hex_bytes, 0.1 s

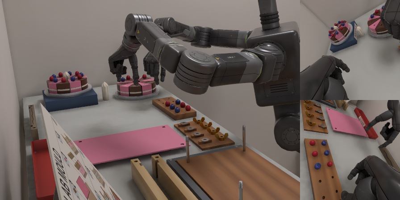R 12 373 1565, 0 100 0, -46 0 -89, 16, tips 15 25 124, 15 69 125, 7 43 74, -10 40 66, -21 39 60. L -103 324 1394, 0 100 0, 67 0 -74, 53, tips 15 -1 124, 15 -93 125, 6 -44 74, -10 -40 66, -21 -39 59. Base. Camera 1337, -2 28 96, 100 7 0

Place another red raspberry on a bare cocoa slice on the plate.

8B98C388F800800800D50800800800800800800800800800800800800800800800800800800800800800733800800800800800800800800800800800800800800800800800800
